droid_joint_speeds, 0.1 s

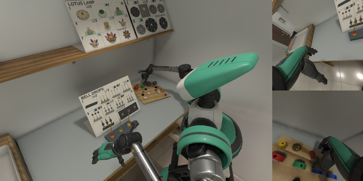R joints 91 72 -98 55 69 -46 49, 541 -694 46, 2 -1 -100, 61 -79 2, 18, tips 16 24 106, 17 70 108, 6 44 74, -10 40 65, -22 39 59. L joints 51 98 -26 136 81 -71 45, 415 299 231, -1 0 -100, -100 0 1, 96, tips 15 12 123, 21 -106 124, 4 -106 125, -13 -107 122, -28 -104 102. Torso joints 222. Base. Camera 180 654 883, 26 -78 -56, -95 -31 0

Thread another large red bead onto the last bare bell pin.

[-0.05, -0.03, 0.00, -0.01, -0.01, 0.04, 0.05, 0.81, 0.000, 0.000, 0.000, 0.000, 0.000, 0.000, 0.000, 0.000, 0.000, 0.000, 0.000, 0.000, 0.000, 0.000, 0.000, 0.00, 0.01, 0.00, 0.00, 0.00, 0.01, 0.00, 0.00, 0.000, 0.000, 0.000, 0.000, 0.000, 0.000, 0.000, 0.000, 0.000, 0.000, 0.000, 0.000, 0.000, 0.000, 0.000, 0.000, 0.000, 0.000, 0.00]
